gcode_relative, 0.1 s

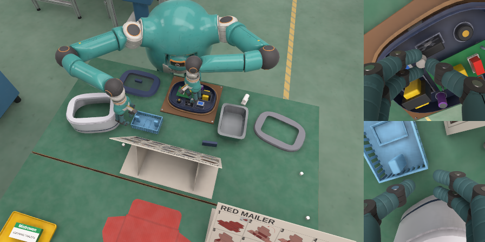R 464 -273 77, -1 6 -100, 82 -57 -4, 21, tips 0 -20 146, 12 18 147, -12 18 147. L 372 37 83, -1 1 -100, -81 -59 0, 2, tips 0 9 145, 12 -11 146, -12 -8 147. Base. Camera 1114 -71 1100, -52 4 -86, 7 100 0

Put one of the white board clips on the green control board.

T1 G91 G1 X19.6 Y-11.8 Z-0.5 A0.2 B-0.5 C8.6 S21.1
T2 G91 G1 X-18.4 Y-16.6 Z-1.4 A0.1 B-0.1 C-8.4 S0.2
